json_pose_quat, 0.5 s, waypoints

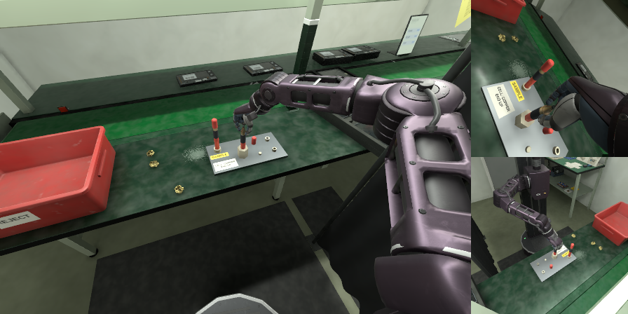R 610 -119 883, 0 -1 -100, 81 59 0, 12, tips 13 22 104, 13 57 105, 5 36 60, -8 34 53, -18 33 49. Camera 123 -22 1275, 68 -10 -72, -15 -99 -1
{"arm": {"position": [0.610, -0.119, 0.883], "rotation": [0.004, 0.453, 0.892, -0.004], "gripper": 0.012, "thumb": [0.013, 0.022, 0.104], "index": [0.013, 0.057, 0.105], "middle": [0.005, 0.036, 0.060], "ring": [-0.008, 0.034, 0.053], "little": [-0.018, 0.033, 0.049]}}

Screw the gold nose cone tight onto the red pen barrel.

{"arm": {"position": [0.610, -0.120, 0.882], "rotation": [-0.001, 0.081, 0.997, -0.003], "gripper": 0.005, "thumb": [0.013, 0.028, 0.103], "index": [0.013, 0.050, 0.104], "middle": [0.005, 0.036, 0.062], "ring": [-0.008, 0.034, 0.055]}}
